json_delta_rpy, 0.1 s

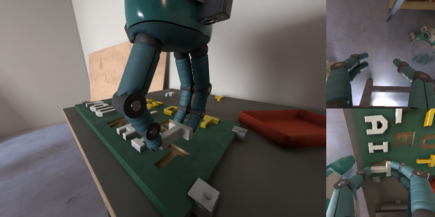R 301 63 63, 0 -1 -100, 91 -41 0, 42, tips 0 -29 145, 12 30 147, -12 30 147. L 251 637 152, 0 0 -100, -43 -90 0, 56, tips 0 37 145, 12 -35 147, -12 -36 146. Base. Camera 183 32 131, 88 32 -34, 34 -94 0

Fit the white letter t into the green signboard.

{"right": {"position": {"x": -0.3, "y": 0.3, "z": 0.3}, "grip": 0.22}}
